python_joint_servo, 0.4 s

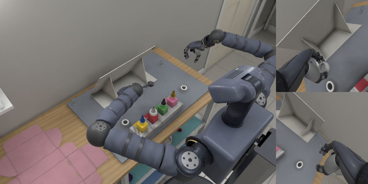R joints 127 80 -110 117 84 -70 34, 490 -350 1113, 0 0 -100, 100 10 0, 40, tips 14 19 124, 24 74 125, 6 74 125, -10 40 66, -21 39 59. L joints 103 34 -107 108 61 -63 73, 564 80 997, 0 0 -100, -98 19 0, 33, tips 16 -22 124, 23 -70 125, 6 -71 125, -10 -42 56, -22 -42 51. Torso joints 697. Base. Camera -85 600 1985, 50 -45 -74, -67 -74 1
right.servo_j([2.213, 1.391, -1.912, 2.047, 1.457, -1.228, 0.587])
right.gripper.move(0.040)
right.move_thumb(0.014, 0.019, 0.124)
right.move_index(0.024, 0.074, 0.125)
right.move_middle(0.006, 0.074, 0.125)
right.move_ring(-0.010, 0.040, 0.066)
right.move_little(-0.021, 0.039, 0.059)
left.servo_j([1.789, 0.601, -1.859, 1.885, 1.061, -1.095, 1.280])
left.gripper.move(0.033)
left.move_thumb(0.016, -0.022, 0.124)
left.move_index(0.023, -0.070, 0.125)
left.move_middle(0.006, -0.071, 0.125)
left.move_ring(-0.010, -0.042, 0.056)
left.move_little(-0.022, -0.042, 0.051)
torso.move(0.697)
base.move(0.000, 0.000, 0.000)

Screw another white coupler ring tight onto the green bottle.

right.servo_j([2.212, 1.392, -1.912, 2.048, 1.456, -1.227, 0.587])
right.gripper.move(0.039)
right.move_thumb(0.015, 0.019, 0.124)
right.move_little(-0.021, 0.039, 0.060)
left.servo_j([1.878, 0.337, -1.782, 1.963, 1.166, -1.489, 1.807])
left.gripper.move(0.019)
left.move_thumb(0.018, -0.049, 0.116)
left.move_index(0.022, -0.056, 0.122)
left.move_middle(0.005, -0.057, 0.120)
left.move_ring(-0.010, -0.043, 0.056)
left.move_little(-0.021, -0.042, 0.051)
